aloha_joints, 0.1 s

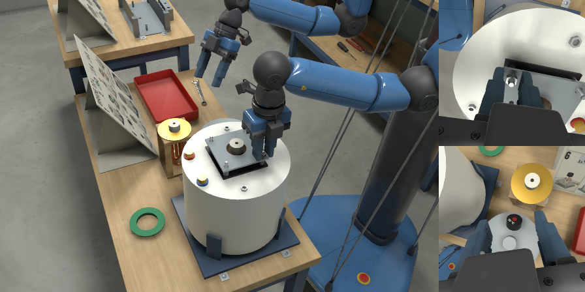R joints 27 -7 116 22 -85 -41, 464 -322 1013, 51 15 -85, 28 -96 0, 56. L joints -28 21 86 0 -107 111, 499 -11 1005, 0 0 -100, 99 -13 0, 21. Torso joints 836. Base. Camera 955 526 1691, -38 -61 -69, -85 52 1
[-0.495, 0.358, 1.502, 0.001, -1.862, 1.936, 0.22, 0.478, -0.125, 2.022, 0.378, -1.478, -0.717, 0.59, 0.836, 0.000, 0.000, 0.000]

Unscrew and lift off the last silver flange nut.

[-0.495, 0.358, 1.501, 0.000, -1.861, 1.439, 0.22, 0.478, -0.125, 2.022, 0.378, -1.478, -0.717, 0.59, 0.836, 0.000, 0.000, 0.000]
